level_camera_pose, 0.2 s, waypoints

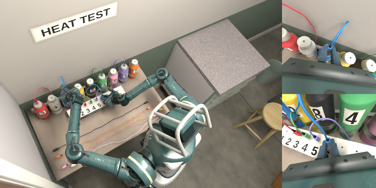R -53 1473 687, -65 66 37, 50 1 87, 13. L -287 1324 644, -48 65 58, 76 -1 65, 13. Base. Camera 1545, 13 89 44, 99 -15 0
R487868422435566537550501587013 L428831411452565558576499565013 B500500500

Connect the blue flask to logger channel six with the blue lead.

R487876422438570536550500587000 L428839411454570555576499565000
